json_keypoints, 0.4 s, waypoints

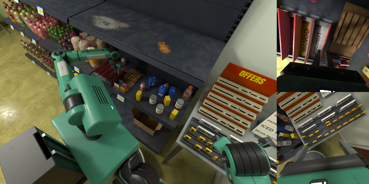R 357 -409 372, 41 -9 -91, -21 -98 0, 110. L 505 467 76, 0 0 -100, 24 -97 0, 17. Base. Camera 39 -248 916, 43 41 -81, 71 -70 2
{"right": {"points": [308.1, -398.7, 480.9, 370.8, -345.7, 371.8, 343.6, -472.8, 371.9]}, "left": {"points": [505.1, 467.3, 195.9, 509.1, 449.3, 75.9, 500.1, 485.0, 75.9]}, "base": [0.0, 0.0, 0.000]}

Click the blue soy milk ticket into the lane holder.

{"right": {"points": [308.1, -398.8, 480.8, 370.7, -345.7, 371.8, 343.6, -472.9, 371.8]}, "left": {"points": [493.9, 461.8, 195.3, 506.1, 448.2, 75.3, 480.4, 474.5, 75.3]}}
